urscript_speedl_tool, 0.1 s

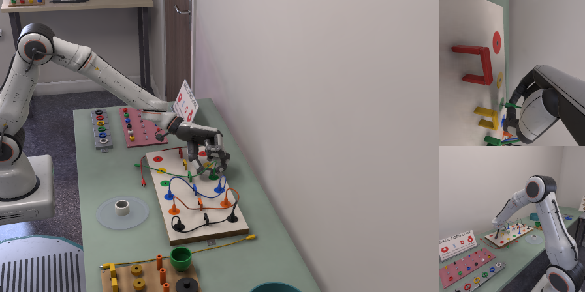R 27 958 1356, 35 58 -74, 92 -5 39, 0, tips 24 51 154, 26 78 157, 9 64 88, -14 61 79, -31 59 73. Base. Camera 1002, 2 53 85, 100 -4 0

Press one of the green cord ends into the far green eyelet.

speedl(in_tool([0.002, 0.007, 0.016, 0.00, 0.00, 0.00]), a=5)
rq_move(255)
set_thumb([0.000, 0.000, 0.000])
set_index([0.000, 0.000, 0.000])
set_middle([0.000, 0.000, 0.000])
set_ring([0.000, 0.000, 0.000])
set_little([0.000, 0.000, 0.000])
set_base([0.000, 0.000, 0.00])
